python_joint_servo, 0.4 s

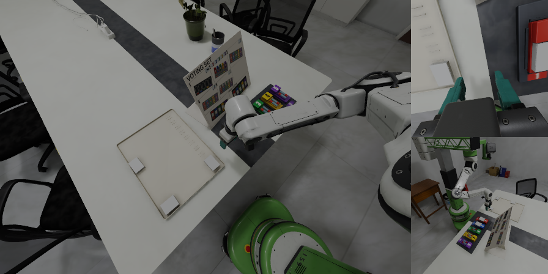R joints 87 67 -133 139 43 -83 64, 596 -80 101, 0 0 -100, -1 -100 0, 56. Torso joints 509. Base. Head -42 65. Camera 487 154 657, 31 -28 -91, -67 -74 0
arm.servo_j([1.526, 1.168, -2.323, 2.426, 0.745, -1.455, 1.123])
arm.gripper.move(0.056)
torso.move(0.509)
base.move(0.000, 0.000, 0.000)
head.move(-0.733, 1.136)

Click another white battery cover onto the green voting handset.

arm.servo_j([1.340, 0.974, -2.361, 2.384, 0.621, -1.572, 1.312])
head.move(-0.733, 1.134)
